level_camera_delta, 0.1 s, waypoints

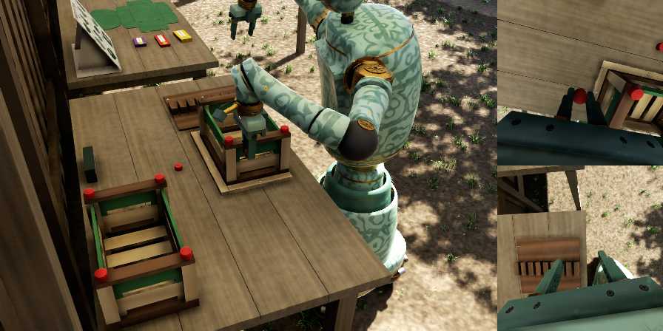R -25 639 1730, -15 96 23, 86 1 52, 66. L 1 690 1016, 0 100 -1, -34 1 94, 23. Base. Camera 869, 0 59 81, 100 0 0

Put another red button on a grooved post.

R500500500500500500500 L500480600501500500477 B500500500
